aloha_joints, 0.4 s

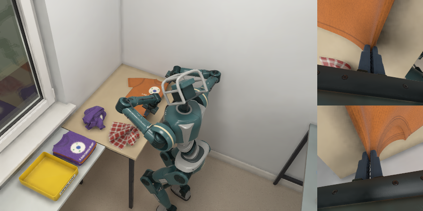R joints 85 91 -90 113 -112 69 -74, 426 -486 58, 37 -20 -91, 92 21 33, 4. L joints 106 -1 -106 110 83 -79 33, 353 -59 59, 33 6 -94, -92 -17 -34, 3. Torso joints 301. Base. Camera -495 1189 1649, 37 -61 -70, -82 -57 7
[1.852, -0.019, -1.851, 1.926, 1.441, -1.388, 0.572, 0.03, 1.480, 1.589, -1.577, 1.974, -1.960, 1.211, -1.285, 0.04, 0.301, 0.000, 0.000, 0.000]

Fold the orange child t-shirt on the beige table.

[1.837, -0.073, -1.894, 1.966, 1.401, -1.364, 0.677, 0.00, 1.441, 1.658, -1.614, 2.031, -1.997, 1.143, -1.269, 0.05, 0.300, 0.000, 0.000, 0.000]
